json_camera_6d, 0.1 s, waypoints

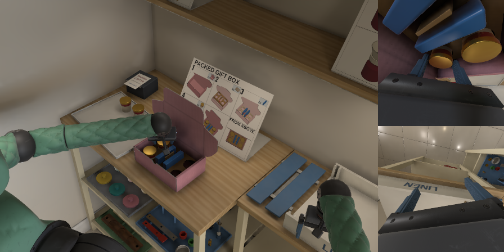R 397 349 1273, -1 76 65, -94 -23 26, 110. L -107 63 1721, 0 34 94, -100 1 0, 59. Base. Camera 1225, 0 -76 -65
{"right": {"position": [0.397, 0.349, 1.273], "rotation": [-0.351, 0.602, -0.717, -0.936, -0.232, 0.264], "gripper": 0.110}, "left": {"position": [-0.107, 0.063, 1.721], "rotation": [0.006, 0.941, -0.338, -1.000, 0.005, -0.003], "gripper": 0.059}, "base": [0.000, 0.000, 0.000]}

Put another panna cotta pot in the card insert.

{"right": {"position": [0.397, 0.349, 1.273], "rotation": [-0.352, 0.604, -0.716, -0.936, -0.231, 0.265], "gripper": 0.110}, "left": {"position": [-0.107, 0.064, 1.721], "rotation": [0.003, 0.942, -0.336, -1.000, 0.000, -0.008], "gripper": 0.059}, "base": [0.000, 0.000, 0.000]}
